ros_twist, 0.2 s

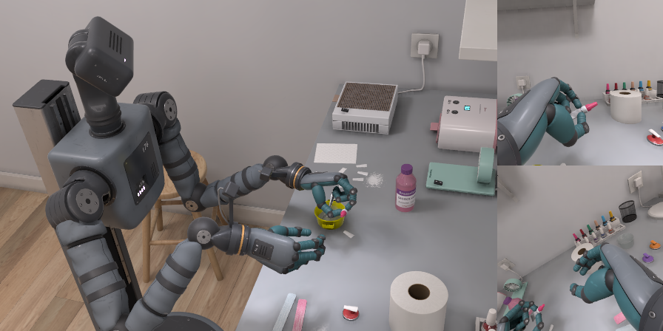R 520 -69 196, 50 77 -41, 84 -54 0, 23, tips 15 28 125, 24 65 125, 6 66 125, -10 40 66, -22 40 59. L 557 103 118, 64 -54 -55, -74 -22 -63, 2, tips 18 -34 107, 18 -57 108, 6 -45 63, -10 -43 56, -22 -42 51. Camera 768 -909 1041, -32 74 -60, 94 32 -11

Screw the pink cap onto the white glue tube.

right_twist: {linear: {x: 0.000, y: 0.000, z: 0.000}, angular: {x: 0.00, y: 0.00, z: 0.00}}
right_gripper: {position: 0.023}
right_thumb: {thumb_x: 0.000, thumb_y: 0.000, thumb_z: 0.000}
right_index: {index_x: 0.000, index_y: 0.000, index_z: 0.000}
right_middle: {middle_x: 0.000, middle_y: 0.000, middle_z: 0.000}
right_ring: {ring_x: 0.000, ring_y: 0.000, ring_z: 0.000}
right_little: {little_x: 0.000, little_y: 0.000, little_z: 0.000}
left_twist: {linear: {x: 0.034, y: 0.053, z: -0.066}, angular: {x: 0.30, y: 0.62, z: 0.09}}
left_gripper: {position: 0.000}
left_thumb: {thumb_x: 0.000, thumb_y: 0.000, thumb_z: 0.000}
left_index: {index_x: 0.000, index_y: 0.000, index_z: 0.000}
left_middle: {middle_x: 0.000, middle_y: 0.000, middle_z: 0.000}
left_ring: {ring_x: 0.000, ring_y: 0.000, ring_z: 0.000}
left_little: {little_x: 0.000, little_y: 0.000, little_z: 0.000}
